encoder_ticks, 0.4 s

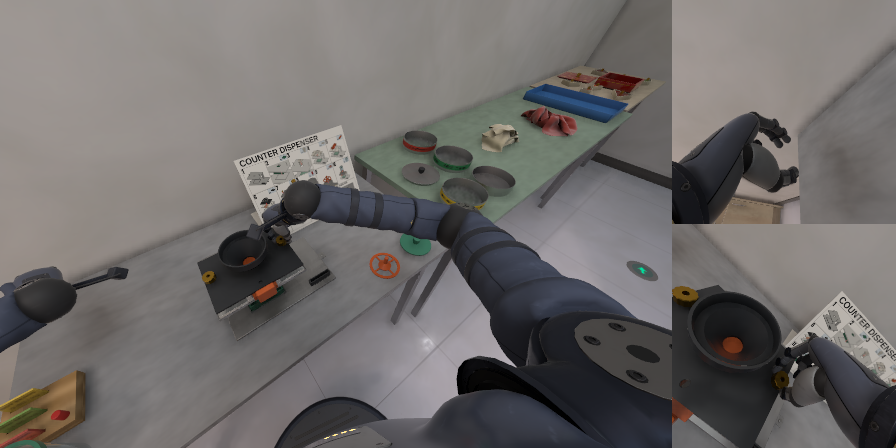R joints 62 29 -69 105 41 -74 45, 552 -32 175, 1 0 -100, 91 42 1, 4, tips 2 32 124, 28 57 125, 7 45 69, -10 41 61, -21 41 56. L joints 69 66 -92 101 14 -74 77, 577 483 152, 12 48 -87, -87 -38 -33, 38, tips 15 -20 124, 24 -73 126, 6 -73 125, -10 -40 66, -21 -39 60. Torso joints 691. Base. Head -21 47. Camera 125 -28 662, 64 -24 -73, -35 -94 0
2749,2378,1258,3241,2514,1204,2564,4,2,32,124,28,57,125,7,45,69,-10,41,61,-21,41,56,2834,2802,1005,3193,2207,1208,2926,38,15,-20,124,24,-73,126,6,-73,125,-10,-40,66,-21,-39,60,691,0,0,2048,1812,2581

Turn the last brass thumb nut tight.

2749,2378,1258,3240,2514,1204,2564,0,17,43,121,20,47,120,7,45,69,-10,41,61,-21,41,56,2834,2802,1005,3193,2207,1208,2926,38,16,-20,124,24,-73,126,7,-73,125,-10,-40,65,-21,-39,60,691,0,0,2048,1812,2581
